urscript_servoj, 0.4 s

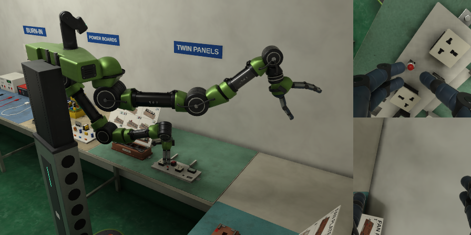R joints 50 82 49 0 -116 0, 597 -841 1367, 52 -63 -58, 37 -45 81, 126, tips 0 -75 146, 12 73 146, -12 74 147. L joints -58 26 80 -39 -109 -91, 411 -195 888, -4 -3 -100, 73 68 -5, 20, tips 0 19 145, 12 -18 147, -12 -18 146. Torso joints 639. Base. Camera -551 -1365 1831, 61 68 -41, 74 -67 -2
servoj([0.8756, 1.4229, 0.8559, -0.0002, -2.0233, 0.0020]) # right
rq_move(0) # right
set_thumb([0.000, -0.075, 0.146]) # right
set_index([0.012, 0.073, 0.146]) # right
set_middle([-0.012, 0.074, 0.147]) # right
servoj([-1.0115, 0.4485, 1.3959, -0.6801, -1.9019, -1.5873]) # left
rq_move(215) # left
set_thumb([0.000, 0.019, 0.145]) # left
set_index([0.012, -0.018, 0.147]) # left
set_middle([-0.012, -0.018, 0.146]) # left
set_torso([0.639])
set_base([0.000, 0.000, 0.0000])

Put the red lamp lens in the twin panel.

servoj([0.8756, 1.4234, 0.8546, -0.0002, -2.0227, 0.0020]) # right
set_index([0.012, 0.074, 0.146]) # right
servoj([-1.0120, 0.4379, 1.3324, -0.6655, -1.8428, -1.5373]) # left
rq_move(216) # left
set_base([0.000, 0.000, -0.0002])
